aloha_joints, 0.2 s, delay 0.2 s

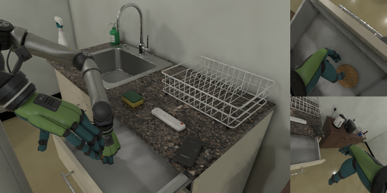R joints 97 68 -75 111 77 -79 38, 536 -310 409, 0 0 -100, 100 9 0, 96, tips 15 -12 123, 21 106 124, 4 106 125, -13 107 122, -28 104 102. L joints 66 14 -89 79 67 -76 13, 489 5 49, -32 43 -84, -50 68 54, 44, tips 15 -18 124, 24 -76 125, 6 -76 125, -10 -40 66, -21 -39 60. Camera 715 -627 738, -7 84 -53, 100 8 0
[1.149, 0.244, -1.561, 1.370, 1.171, -1.327, 0.220, 0.45, 0.015, -0.018, 0.124, 0.024, -0.076, 0.125, 0.006, -0.076, 0.125, -0.010, -0.040, 0.066, -0.021, -0.039, 0.060, 1.688, 1.181, -1.315, 1.933, 1.344, -1.386, 0.670, 1.00, 0.015, -0.012, 0.123, 0.021, 0.106, 0.124, 0.004, 0.106, 0.125, -0.013, 0.107, 0.122, -0.028, 0.104, 0.102]

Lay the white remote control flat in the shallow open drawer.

[1.220, 0.323, -1.484, 1.574, 1.129, -1.431, 0.533, 0.53, 0.015, -0.014, 0.124, 0.024, -0.079, 0.125, 0.006, -0.079, 0.125, -0.010, -0.040, 0.066, -0.022, -0.039, 0.060, 1.688, 1.181, -1.315, 1.933, 1.344, -1.386, 0.670, 1.00, 0.015, -0.012, 0.123, 0.021, 0.106, 0.124, 0.004, 0.106, 0.125, -0.013, 0.107, 0.122, -0.028, 0.104, 0.102]
